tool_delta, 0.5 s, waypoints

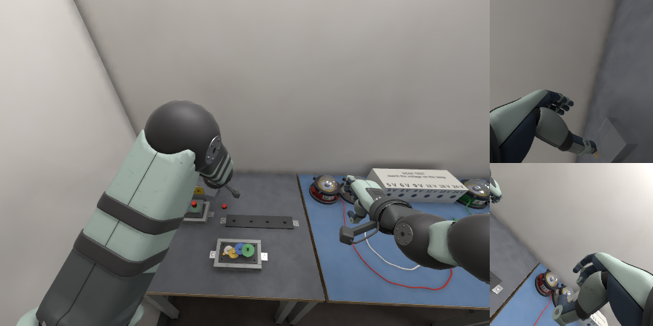R 249 370 275, 3 93 37, 10 -37 92, 30, tips 13 10 91, 13 68 91, 5 37 62, -8 34 55. L -108 517 503, -35 89 28, -27 19 -94, 69, tips 13 1 105, 18 -80 105, 3 -80 105, -10 -81 102. Base. Camera 628, 0 66 75, 100 0 0

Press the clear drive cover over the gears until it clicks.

R500500501500500500501t500499500i500500500m500500500r500500500 L513506517484474511501t500500500i500500500m500500500 B500500500
